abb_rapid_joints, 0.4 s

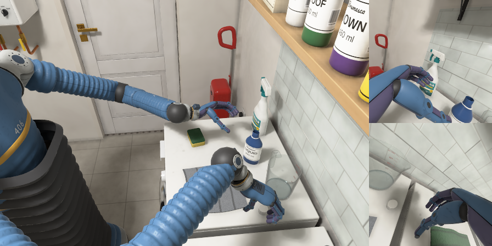R joints 86 44 -90 92 -133 76 -102, 871 -279 135, 5 -2 -100, 91 -40 5, 56, tips 15 6 144, 23 77 142, 6 77 142, -11 78 137. L joints 47 33 -52 106 -13 -73 134, 872 129 166, 81 -41 -41, -50 -85 -16, 91, tips 15 12 143, 23 -94 142, 6 -94 142, -10 -95 137. Torso joints 415. Camera 628 -722 899, 4 76 -65, 100 -8 -3
T_ROB_R: MoveAbsJ [86.0,43.8,-89.6,92.0,-132.8,76.4,-102.1], vmax, fine, tool0;
T_ROB_R: g_MoveTo 55.7;
T_ROB_R: Set_thumb [15.0,6.3,143.6];
T_ROB_R: Set_index [23.0,76.8,142.1];
T_ROB_R: Set_middle [6.0,77.2,142.3];
T_ROB_R: Set_ring [-10.6,77.6,137.3];
T_ROB_L: MoveAbsJ [46.7,32.6,-52.4,106.0,-12.9,-72.7,134.1], vmax, fine, tool0;
T_ROB_L: g_MoveTo 91.2;
T_ROB_L: Set_thumb [14.8,12.2,143.2];
T_ROB_L: Set_index [23.1,-93.9,142.1];
T_ROB_L: Set_middle [6.0,-94.0,142.1];
T_ROB_L: Set_ring [-10.3,-94.8,137.2];
Set_torso [414.7];

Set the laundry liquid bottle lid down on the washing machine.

Stop;
